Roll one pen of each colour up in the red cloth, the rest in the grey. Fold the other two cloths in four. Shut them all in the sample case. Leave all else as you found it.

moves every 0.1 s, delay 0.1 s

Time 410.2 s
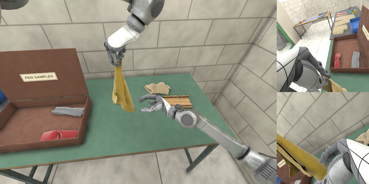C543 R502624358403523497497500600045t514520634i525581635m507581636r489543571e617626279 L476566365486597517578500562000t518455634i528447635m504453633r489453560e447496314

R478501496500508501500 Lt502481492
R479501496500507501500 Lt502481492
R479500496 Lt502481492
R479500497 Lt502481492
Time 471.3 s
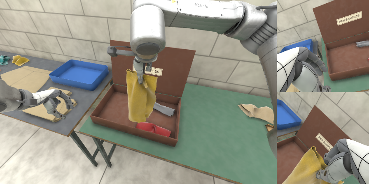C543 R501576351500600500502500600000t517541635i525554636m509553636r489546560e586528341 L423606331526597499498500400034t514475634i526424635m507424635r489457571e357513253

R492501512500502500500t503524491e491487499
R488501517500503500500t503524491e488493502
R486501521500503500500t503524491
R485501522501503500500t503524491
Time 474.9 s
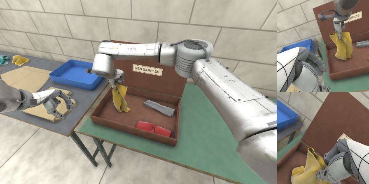C543 R465620386499600501527499596000t517541635i525554636m509553636r489546560e543551346 L423606331526596499498500400034t514475634i526424635m507424635r489457571e357513253

R494517477t503524491
R494516477499500500500t503524491
R494516477t503524491
R495517478t503524491
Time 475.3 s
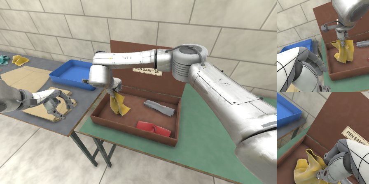C543 R463627377500600500527500596000t517541635i525554636m509553636r489546560e541555346 L423606331526596499498500400034t514475634i526424635m507424635r489457571e357513253

R495517478t503524491
R494516477t503524491
R493515476t503524491
R494515476t503524491
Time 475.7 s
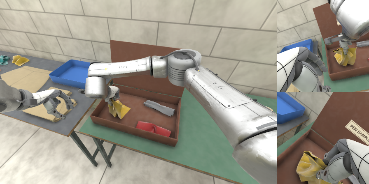C543 R460634367500600500527500596000t517541635i525554636m509553636r489546560e538559345 L423606331526597499498500400034t514475634i526424635m507424635r489457571e357513253

R494515477t503524491
R495513480t503524491
R496511483t503524491
R498508487t503524491
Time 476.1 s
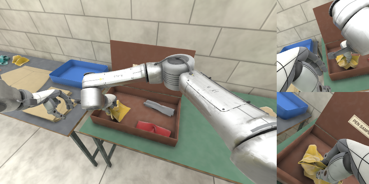C543 R458640358500600500527500596000t517541635i525554636m509553636r489546560e534563343 L423606331526596499498500400034t514475634i526424635m507424635r489457571e357513253

R499505491t503524491e496508498
Rt503524491
R500501498t503524491
Rt503524491
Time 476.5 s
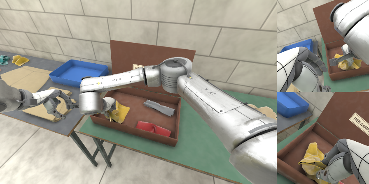C543 R457641356500600500527500596000t517541635i525554636m509553636r489546560e532565343 L423606331526596499498500400034t514475634i526424635m507424635r489457571e357513253

Rt503524491
Rt503524491
Rt503524491
Rt503524491
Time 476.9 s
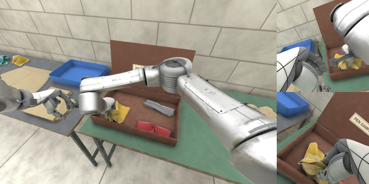C543 R457641355500600500527500596000t517541635i525554636m509553636r489546560e532565343 L423606331526596499498500400034t514475634i526424635m507424635r489457571e357513253

Rt503524491
R502500500t503524491 L501500499m500499500
R503495503t503524491 L499496502500499498500t500503500i500497500m500497500
R504489507t503524491 L496492506500498496500e494508491
R505483511t503524491 L493488509500498494500i500498500e492513487
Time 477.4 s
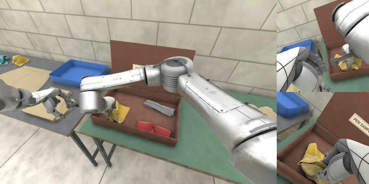C543 R457640357500600500527500596000t517541635i525554636m509553636r489546560e533565343 L422605332528596500499500400037t514476634i526423635m507422635r489457571e357513253

R507480513t503524491 L490485511500497492500e492513485
R508478515t503524491 L489483512501497491500
R508478515t503524491 L490483513501497491500
R508477515t503524491 L491483513500496491500
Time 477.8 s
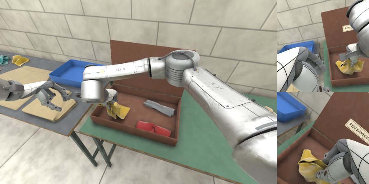C543 R460631363500600500527500596000t517541635i525554636m509553636r489546560e536559344 L418598337539592501503500400040t514477634i526421635m507421635r489457571e354518246

R509477514t503524491 L493483513500496491500
R510477513501498501500t503524491 L498484514501497491500
R511477510501497503500t503524491 L504485514501498491500
R512476509501496504500t503524491 L511487513501498492500
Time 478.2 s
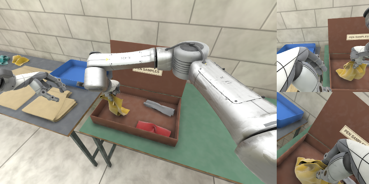C543 R463621369499600500525500597000t517541635i525554636m509553636r489546560e541553346 L416591344550586504507500400040t514477634i526421635m507421635r489457571e353521244

R513475508501496504500t503524491 L516488513501498494500
R514475508501496504500t503524491 L518490513501498494500
R513476507501495505500t503524491 L518490513501499494500
R513476507501495505500t503524491 L518490512501499494500
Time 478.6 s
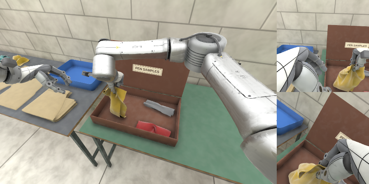C543 R467611373492600501519500598000t517541635i525554636m509553636r489546560e551546347 L422585350558581506510500400040t514477634i526421635m507421635r489457571e354521249

R513475507501496505500t503524491 L518489512501498494500
R513475507501496504500t503524491e526492498 L517490512501498494500
R513475507501495505500t503524491e524495498 L517490512501499494500
R516477506500493506500t503524490 L517490512501499494500
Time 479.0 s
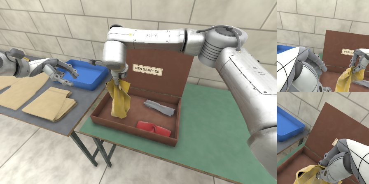C543 R472600376485599502512500599000t517541635i525554636m509553636r489546560e562541347 L429580356565576508512500401040t514477634i526421635m507421635r489457571e355521255

R518478503500491507500t503524490 L518490513501499494500
R520479501500490508500t503524491 L518490513501498494500
R520479500500489508500t503524491 L518490512501498494500
R519482499500489508500t503524491 L515491510501499494500
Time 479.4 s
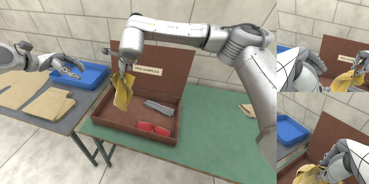C543 R479590378475597499499501600000t517541635i525554636m509553636r489546560e576540345 L436576362571570510514500401040t514477634i526421635m507421635r489457571e356521261

R516485499500491507500t503524491 L513492509500499495500
R512488499500493505500t503524491 L510494507500499497500
R509492499500495504500t503524491 L508496504501499498500
R506496499t503524491 L504499501
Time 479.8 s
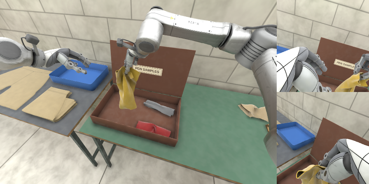C543 R484584378467594496487500599000t517541635i525554636m509553636r489546560e590540342 L441573366575565511515500401040t514477634i526421635m507421635r489457571e358521266

R502498499500499501500t503524491 L501500500500500499500
R500500499t503524491 L500500499
Rt503524491
Rt503524491
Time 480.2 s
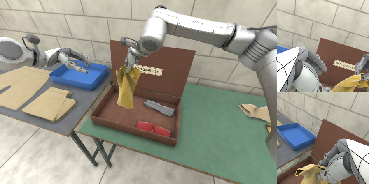C543 R485583378466594495485500599000t517541635i525554636m509553636r489546560e592541341 L442573367576564511515500401040t514477634i526421635m507421635r489457571e358522267

Rt503524491
Rt503524491
Rt503524491
Rt503524491
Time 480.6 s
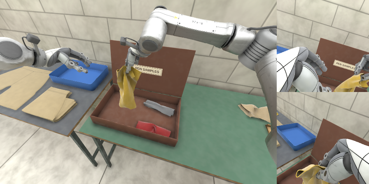C543 R485583378466594495485500599000t517541635i525554636m509553636r489546560e592541341 L442572367576564511515500401040t514477634i526421635m507421635r489457571e358522267

Rt503524491 B500502499
Rt503524491 B501508494
Rt503524491 B504518486
Rt503524491 B506529477
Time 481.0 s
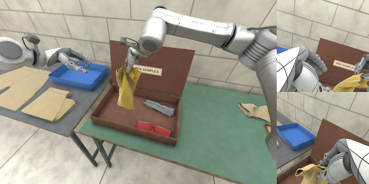C543 R485583378466594495485500599000t517541635i525554636m509553636r489546560e591541341 L441572367576565511515500401040t514477634i526421635m507421635r489457571e358522266

Rt503524491 B508539469
Rt503524491 B510548462
Rt503524491 B512555457
Rt503524491 B513560453
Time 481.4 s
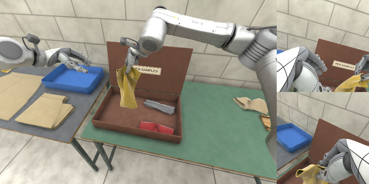C543 R485583378466594495485500599000t517541635i525554636m509553636r489546560e593541342 L441572367576564511515500401040t514477634i526421635m507421635r489457571e360522265

Rt503524491 B514562450
Rt503524491 B514563449
Rt503524491 B514562450
Rt503524491 B513560452
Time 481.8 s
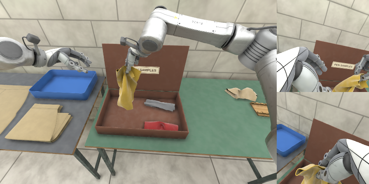C543 R485584378466594495485500599000t517541635i525554636m509553636r489546560e593541342 L442573367576564511515500401040t514477634i526421635m507421635r489457571e361522264

Rt503524491 B512555456
Rt503524491 B511549462
Rt503524491 B509541468
Rt503524491 B506531475
